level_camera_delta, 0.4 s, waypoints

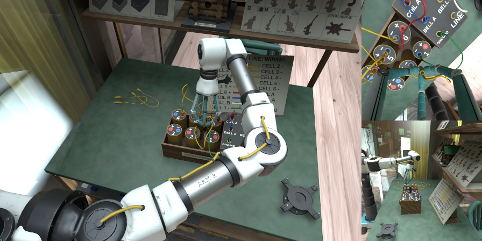R 67 747 577, -4 97 -23, -8 -24 -97, 8, tips 0 -12 199, 10 5 199, -7 3 200. Base. Camera 992, -3 78 62, 100 3 0

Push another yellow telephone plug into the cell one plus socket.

R549541491500500499492t500503499i494497498m507497498 B500500500
